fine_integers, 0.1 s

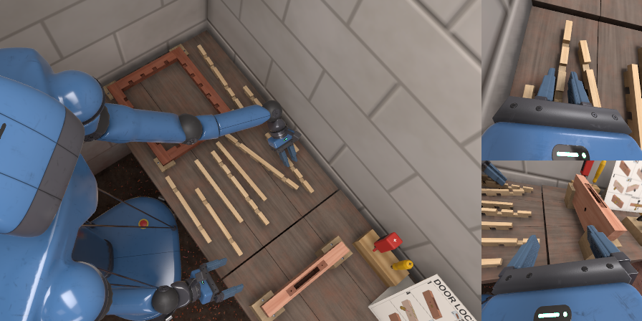R 425 -178 145, 90 23 -36, 37 -84 39, 94. L 706 222 38, 34 -62 -71, -87 -49 0, 28. Base. Camera 330 -267 1482, 12 33 -94, 99 -12 9
42504,-17843,14502,23731,8365,17110,9400,70618,22163,3762,22342,-13128,9212,2795,0,0,0

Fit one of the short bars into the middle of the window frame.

42502,-17836,14505,23731,8367,17110,9400,70714,22110,3027,22348,-13136,9233,2795,-3,17,1
